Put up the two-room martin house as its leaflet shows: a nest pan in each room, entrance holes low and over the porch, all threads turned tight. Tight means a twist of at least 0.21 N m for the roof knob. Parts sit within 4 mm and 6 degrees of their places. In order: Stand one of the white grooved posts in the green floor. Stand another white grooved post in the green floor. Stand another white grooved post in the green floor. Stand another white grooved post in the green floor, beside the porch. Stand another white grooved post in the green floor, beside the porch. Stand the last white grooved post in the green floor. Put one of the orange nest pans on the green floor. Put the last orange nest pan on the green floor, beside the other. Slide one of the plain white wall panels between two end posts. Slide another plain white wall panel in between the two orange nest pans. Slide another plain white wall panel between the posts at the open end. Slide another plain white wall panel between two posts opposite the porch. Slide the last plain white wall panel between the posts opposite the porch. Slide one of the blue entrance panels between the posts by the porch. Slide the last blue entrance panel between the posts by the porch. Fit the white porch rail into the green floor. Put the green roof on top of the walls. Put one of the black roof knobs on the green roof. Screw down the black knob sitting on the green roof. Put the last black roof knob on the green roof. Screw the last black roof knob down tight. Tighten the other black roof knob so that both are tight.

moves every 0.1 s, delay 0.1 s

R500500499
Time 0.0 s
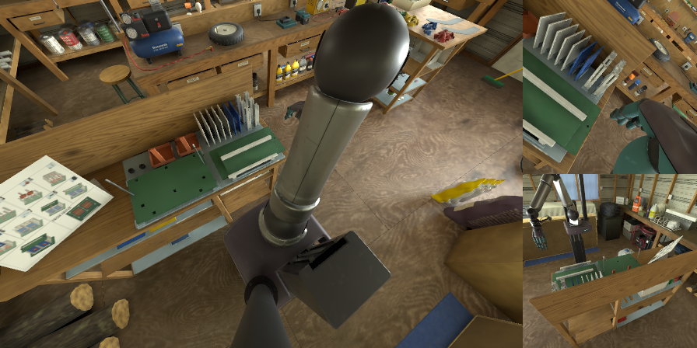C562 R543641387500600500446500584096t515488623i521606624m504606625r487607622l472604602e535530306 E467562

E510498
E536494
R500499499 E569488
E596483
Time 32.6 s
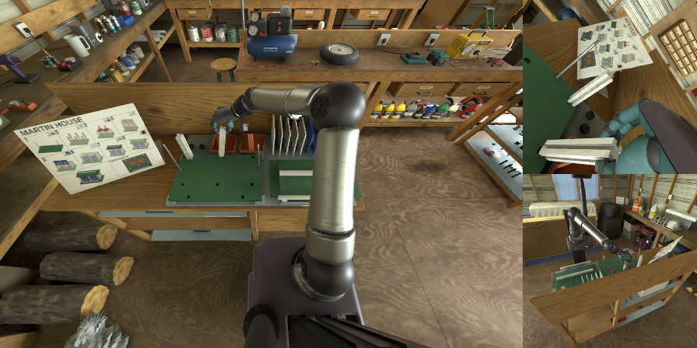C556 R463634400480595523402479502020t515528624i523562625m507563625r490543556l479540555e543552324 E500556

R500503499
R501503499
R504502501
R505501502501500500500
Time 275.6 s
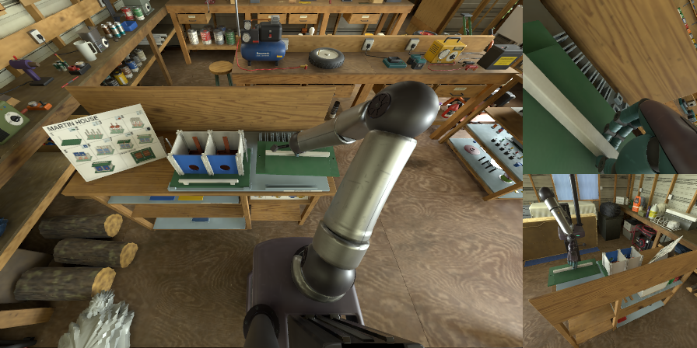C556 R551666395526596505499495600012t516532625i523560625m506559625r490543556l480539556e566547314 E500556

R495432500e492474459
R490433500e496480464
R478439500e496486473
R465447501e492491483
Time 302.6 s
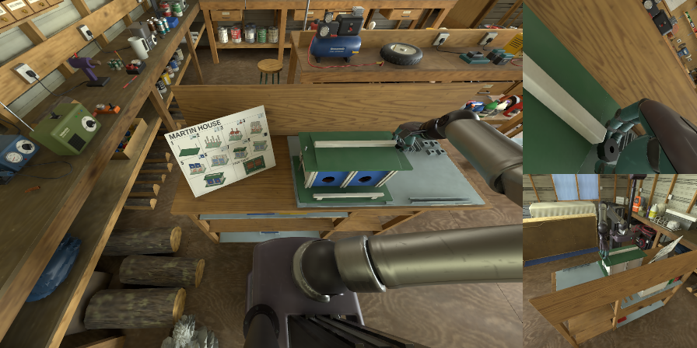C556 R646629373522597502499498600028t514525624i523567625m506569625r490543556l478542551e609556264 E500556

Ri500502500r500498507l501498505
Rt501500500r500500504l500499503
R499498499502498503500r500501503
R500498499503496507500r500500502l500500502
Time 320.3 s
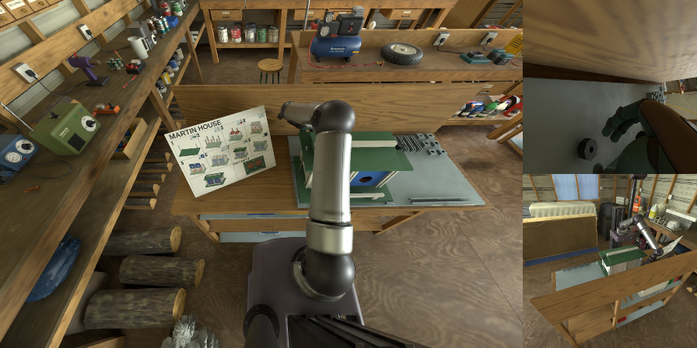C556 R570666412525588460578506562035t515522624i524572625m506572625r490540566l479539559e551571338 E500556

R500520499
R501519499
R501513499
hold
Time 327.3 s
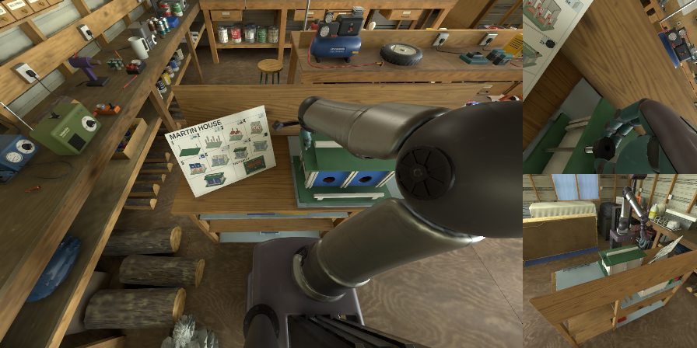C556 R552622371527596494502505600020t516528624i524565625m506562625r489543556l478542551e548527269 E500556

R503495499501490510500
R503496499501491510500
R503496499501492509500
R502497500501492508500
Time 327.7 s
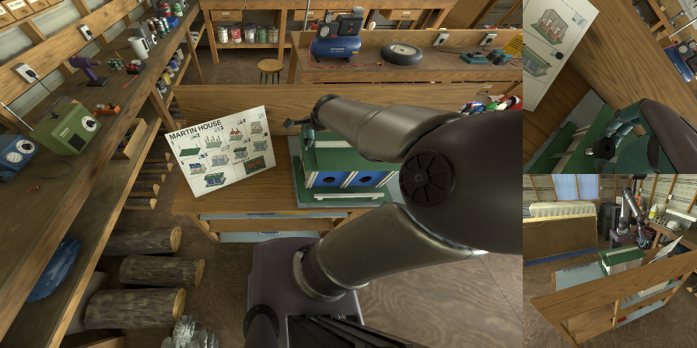C556 R552620371518598497491504599020t516528624i524565625m506562625r489543556l478542551e548527267 E500556

R502497500
Rt501515496i498489497m500497499
R501499499500499501500
hold
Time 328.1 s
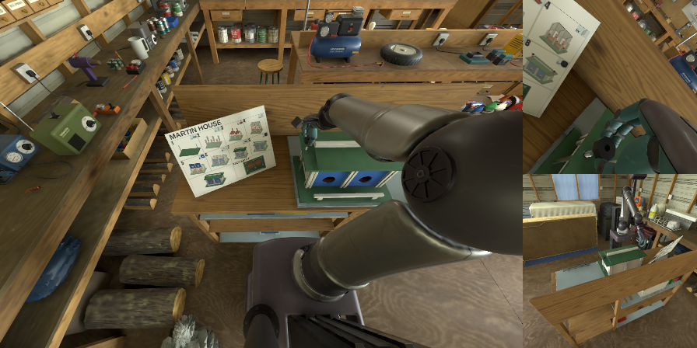C556 R552619372509600499482502598020t516528624i524565625m506562625r489543556l478542551e548527267 E500556

hold
hold
R502507499500500501500
R503513499500500502500
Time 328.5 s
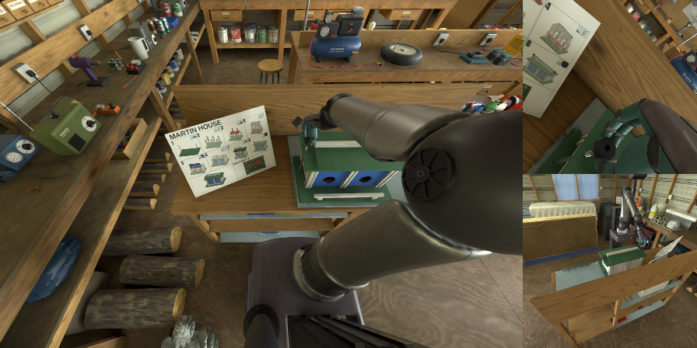C556 R552619372509600499482502598020t516529624i523566625m506563625r489543556l478542551e548527267 E500556

R503516500
R502514500
R501511499500501500500
R500509498500502500500
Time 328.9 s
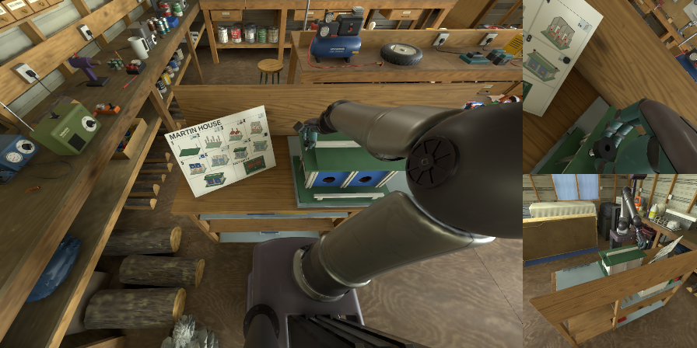C556 R553625372507600499482502598020t516529624i523566625m506563625r489543556l478542551e550527270 E500556

R500507499501506500500
R501506499501510500500t500514496m500496498
R500506499500514500500
R500505498500516500500
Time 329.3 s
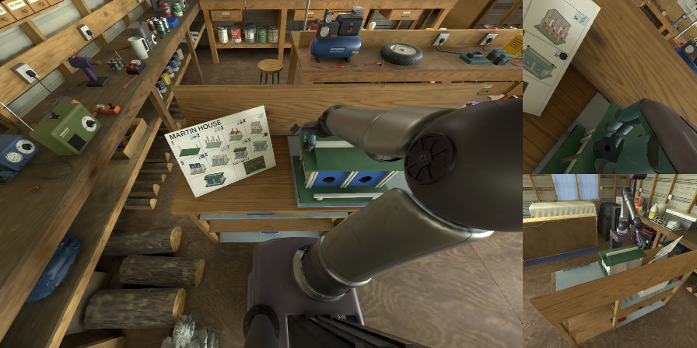C556 R553627372507600499490502599020t515529624i523565625m506563625r489543556l478542551e551527271 E500556

R500503499500518500500
R501501499500518500500
R501500499500516500500
R501500499500513500500
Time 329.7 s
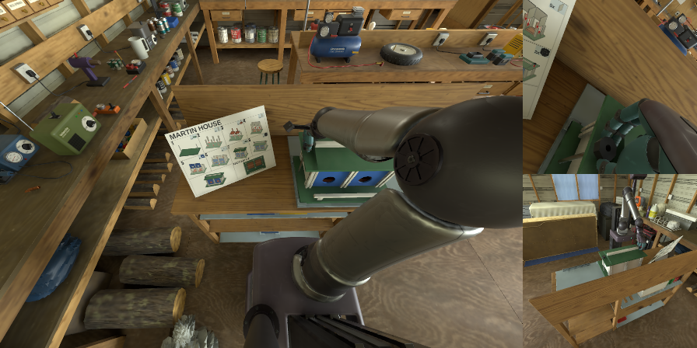C556 R553629372507600497511502599020t513529624i523565625m506563625r489543556l478542551e548527272 E500556

R501500499501509500500t504514496
hold
hold
R501500499
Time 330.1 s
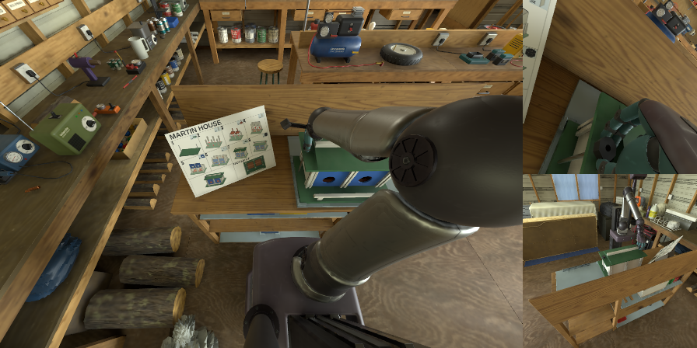C556 R553629372506600497520501598020t514529624i523565625m506563625r489543556l478542551e547527272 E500556

hold
Rt503511497i499491497m500496499
Rt501504499i500497499m500499499
Rt500499500i500501500m500501500
Rt500497500i499503500m500503500
Rt500495500i499505500m500505500
Rt500494500i500506500m500508500r500498504l500500503
Rt501496500i500503500m500505500l500499503
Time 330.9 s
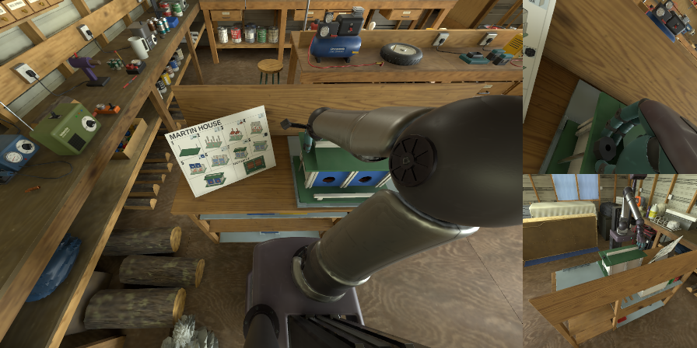C556 R553629371506600497520501598027t514525624i523569625m506566625r489543556l478542551e547527272 E500556

Rt501499501r500498507l501498506
R500499499500500499500r500500504l501499503
R500498498503500497500r500500504l500500503
R499497497507500495500l500500502
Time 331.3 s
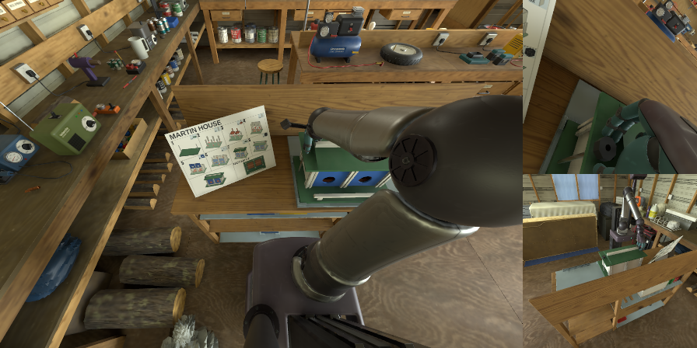C556 R553629371506600497520501598035t515522624i523572625m506571625r490541562l478540556e547527272 E500556

R498497496511501493500r500500502
R498496496513501491500
R497496497514501491500r500499501l501500501
R497496497513500492500
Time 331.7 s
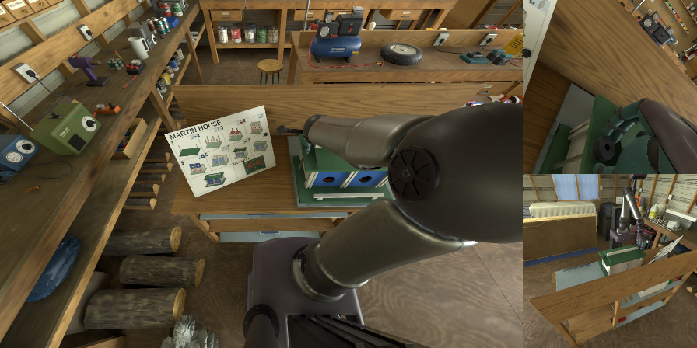C556 R553628371514599508521489597034t515522625i523572625m506571625r490541565l478540558e546527269 E500556

R497496498511500494500r500499501l501499501
hold
hold
hold
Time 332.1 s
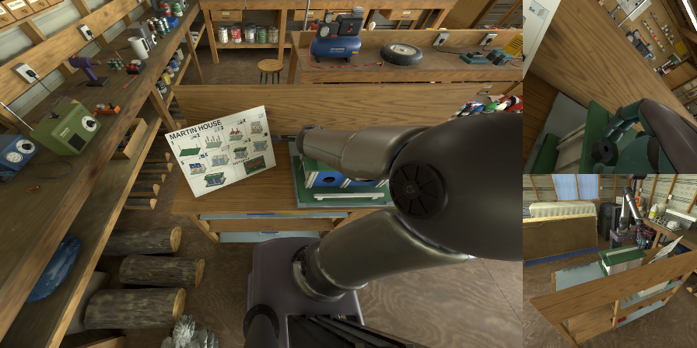C556 R552627371522595520520475595034t515522625i523572625m506571625r490540566l479539560e545527266 E500556

hold
R501500502
R501500506
R495500512
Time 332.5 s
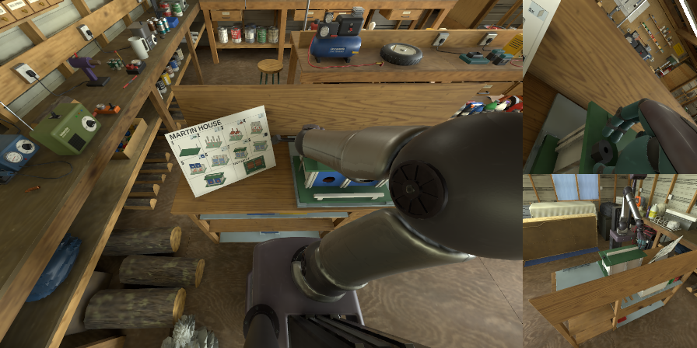C556 R552627372523595521520475595034t515522625i523572625m506571625r490540566l479539560e545527267 E500556

R489500517
R491499523
R499500526t502505499
R513500523t502507499
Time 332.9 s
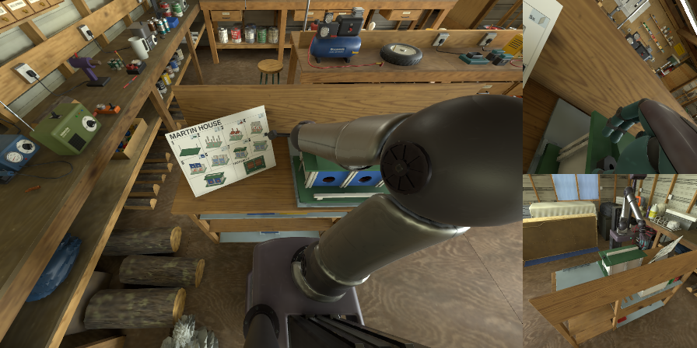C556 R549627376523595520520475595040t514516625i523572625m506571625r490540566l479539560e545527272 E500556

R523500515t499508499
R528500500t497507499
R526499487t494504499
R517500476t492498500
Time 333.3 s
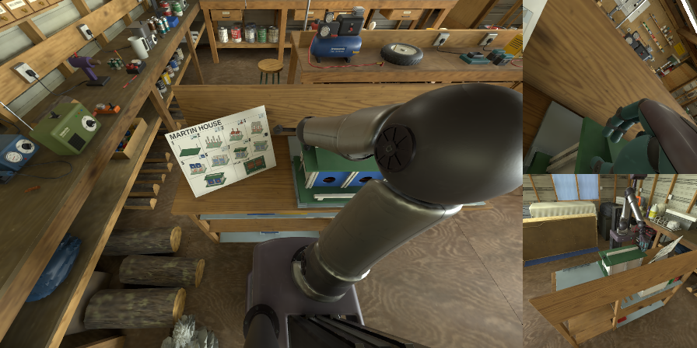C556 R555627382522595521520475595027t521530623i523572625m506571625r490540566l479539560e546528276 E500556

R505501471t492491501
R490501475t495488502
R479501484t498487502
R474500499t501490501
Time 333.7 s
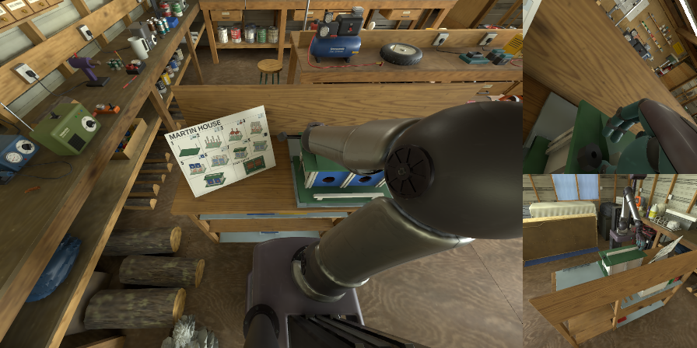C556 R557627375523595521520475595030t511527623i523572625m506571625r490540566l479539560e545527270 E500556

R477500511t503495501
R487500521t504499501
R499500525t504503501
R513500522t505507500
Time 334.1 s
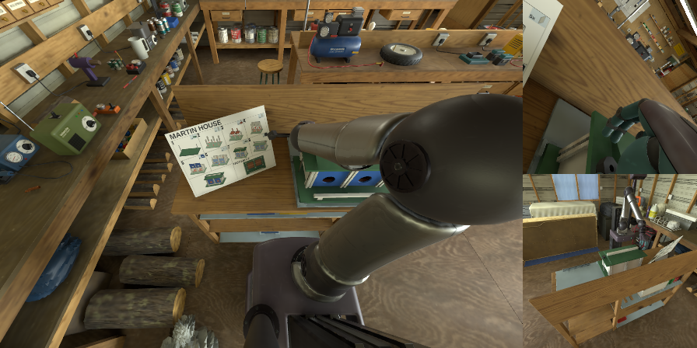C556 R549627377523595521520475595044t511513625i523572625m506571625r490540566l479539560e545527272 E500556

R523500515t502511499
R529500501t498512499
R528500487t493509499
R520500476
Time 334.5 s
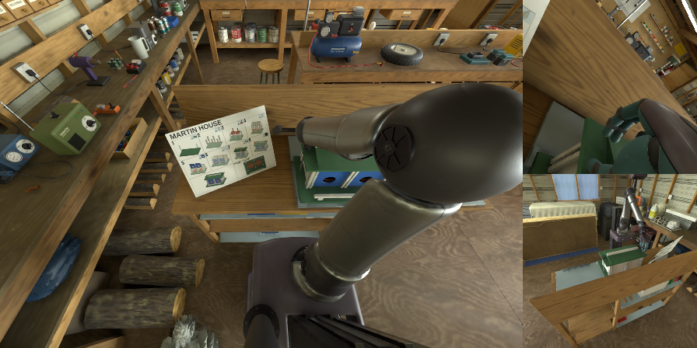C556 R555627382522595521520475595029t524527624i523572625m506571625r490540566l479539560e546528276 E500556

R507501470t489494501
R490501475t493488502
R479501484t497486502
R475501498t500488501
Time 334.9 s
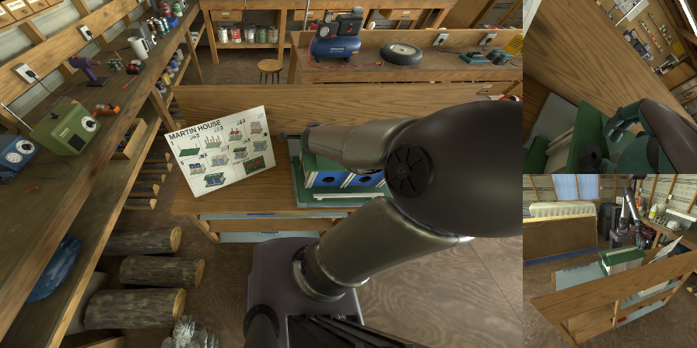C556 R556627374523595521520475595030t509527624i523572625m506571625r490540566l479539560e545527270 E500556

R477501510t503493501
R487500521t505498501
R499500525t506502500
R513500522t507507500
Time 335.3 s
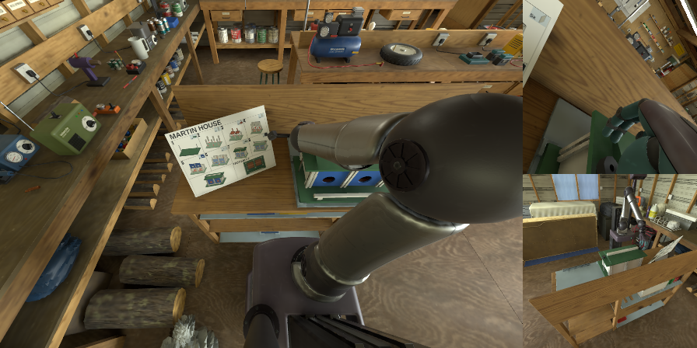C556 R549627378523595520520475595046t511510625i523572625m506571625r490540566l479539560e545527273 E500556

R523500515t504512499
R528500501t499513499
R528499488t494510499
R520500476
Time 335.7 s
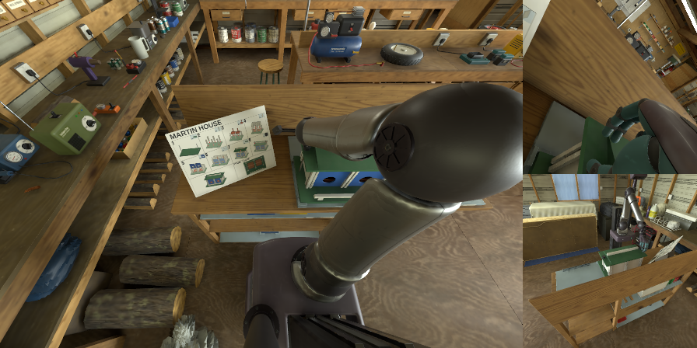C556 R553627382522595520520475595035t525522624i523572625m506571625r490540566l479539560e546528277 E500556

R508501470t489495501
R492502474t491488502
R479501483t495485503
R475501498t499485502
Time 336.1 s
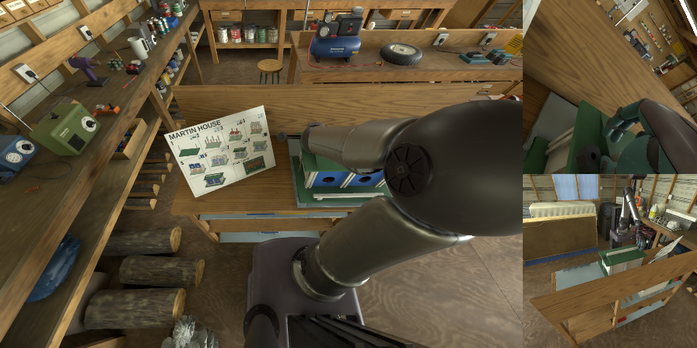C556 R556627374523595521520475595027t510529623i523572625m506571625r490540566l479539560e545527270 E500556

R476501510t503490502
R486500520t506495501
R498500525t508501501
R512500522t508507500
